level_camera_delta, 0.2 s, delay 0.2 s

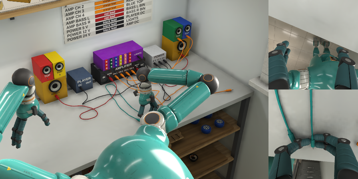R 90 1230 1574, 13 98 -12, 67 0 74, 8, tips 0 -15 130, 12 9 130, -12 11 131. L -361 973 1150, 0 100 0, 60 0 80, 126, tips 0 75 145, 12 -74 147, -12 -74 147. Base. Camera 1231, 1 56 83, 100 -2 0

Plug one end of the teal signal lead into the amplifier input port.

R500500500500500500492t500516491i500491494m500488494 L500500500
